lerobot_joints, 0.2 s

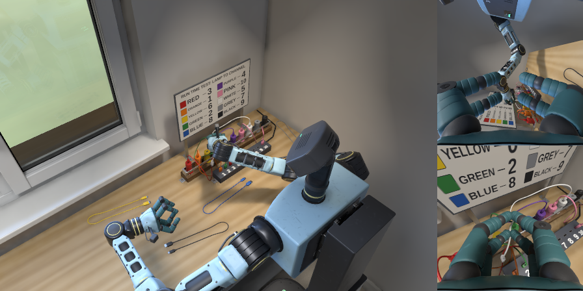R joints 45 0 -46 84 -24 -94 154, 639 -94 180, 75 -42 -51, -49 -87 0, 0, tips 19 -3 132, 19 7 133, -19 6 133, -19 -6 133. L joints 14 64 -11 88 155 -102 -76, 378 274 256, -26 -97 1, -17 4 -98, 23, tips 19 19 109, 19 -20 109, -19 -19 109, -19 20 109. Torso joints 678. Base. Camera -286 624 1294, 56 -44 -70, -64 -77 -2
{"right_j1.pos": 45.5, "right_j2.pos": 0.3, "right_j3.pos": -45.7, "right_j4.pos": 83.7, "right_j5.pos": -24.2, "right_j6.pos": -94.5, "right_j7.pos": 154.4, "right_grip.pos": 0, "right_thumb_x.pos": 18.5, "right_thumb_y.pos": -3.2, "right_thumb_z.pos": 132.1, "right_index_x.pos": 18.6, "right_index_y.pos": 7.4, "right_index_z.pos": 132.9, "right_middle_x.pos": -18.6, "right_middle_y.pos": 6.5, "right_middle_z.pos": 133.2, "right_ring_x.pos": -18.6, "right_ring_y.pos": -6.3, "right_ring_z.pos": 132.8, "left_j1.pos": 14.2, "left_j2.pos": 63.6, "left_j3.pos": -11.3, "left_j4.pos": 88.5, "left_j5.pos": 155.3, "left_j6.pos": -101.5, "left_j7.pos": -76.4, "left_grip.pos": 21, "left_thumb_x.pos": 18.6, "left_thumb_y.pos": 19.5, "left_thumb_z.pos": 109.3, "left_index_x.pos": 18.6, "left_index_y.pos": -19.8, "left_index_z.pos": 109.4, "left_middle_x.pos": -18.6, "left_middle_y.pos": -19.5, "left_middle_z.pos": 109.1, "left_ring_x.pos": -18.6, "left_ring_y.pos": 19.7, "left_ring_z.pos": 109.5, "t1.pos": 678.1, "forward.pos": 0.0, "left.pos": 0.0, "turn_left.pos": 0.0}

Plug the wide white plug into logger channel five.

{"right_j1.pos": 47.6, "right_j2.pos": 0.9, "right_j3.pos": -46.2, "right_j4.pos": 86.3, "right_j5.pos": -23.2, "right_j6.pos": -97.1, "right_j7.pos": 152.6, "right_grip.pos": 0, "right_thumb_x.pos": 18.5, "right_thumb_y.pos": 8.7, "right_thumb_z.pos": 126.4, "right_index_x.pos": 18.6, "right_index_y.pos": -10.4, "right_index_z.pos": 124.0, "right_middle_x.pos": -18.6, "right_middle_y.pos": -12.3, "right_middle_z.pos": 123.5, "right_ring_x.pos": -18.6, "right_ring_y.pos": 11.7, "right_ring_z.pos": 123.3, "left_j1.pos": 14.2, "left_j2.pos": 63.6, "left_j3.pos": -11.2, "left_j4.pos": 88.6, "left_j5.pos": 155.4, "left_j6.pos": -101.5, "left_j7.pos": -76.3, "left_grip.pos": 21, "left_thumb_x.pos": 18.6, "left_thumb_y.pos": 20.1, "left_thumb_z.pos": 109.4, "left_index_x.pos": 18.6, "left_index_y.pos": -19.7, "left_index_z.pos": 109.5, "left_middle_x.pos": -18.6, "left_middle_y.pos": -20.0, "left_middle_z.pos": 109.2, "left_ring_x.pos": -18.6, "left_ring_y.pos": 20.0, "left_ring_z.pos": 109.1, "t1.pos": 677.3, "forward.pos": 0.1, "left.pos": 0.1, "turn_left.pos": 0.0}
